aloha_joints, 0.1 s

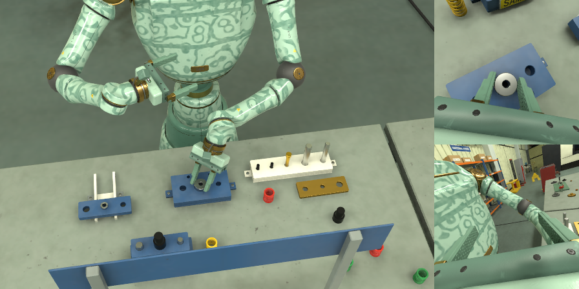R joints 40 39 -33 112 -72 88 -80, 332 -67 368, -41 91 -7, 91 40 -9, 110. L joints 47 11 -68 82 50 -69 -136, 508 -45 47, 43 -37 -82, -64 -77 1, 39. Torso joints 450. Base. Camera 1407 -120 1528, -57 8 -82, 14 99 0
[0.813, 0.193, -1.195, 1.426, 0.865, -1.212, -2.370, 0.36, 0.701, 0.673, -0.567, 1.956, -1.260, 1.531, -1.402, 1.00, 0.450, 0.000, 0.000, 0.000]

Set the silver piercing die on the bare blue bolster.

[0.814, 0.191, -1.195, 1.422, 0.866, -1.210, -2.372, 0.48, 0.701, 0.673, -0.567, 1.955, -1.260, 1.531, -1.402, 1.00, 0.450, 0.000, 0.000, 0.000]
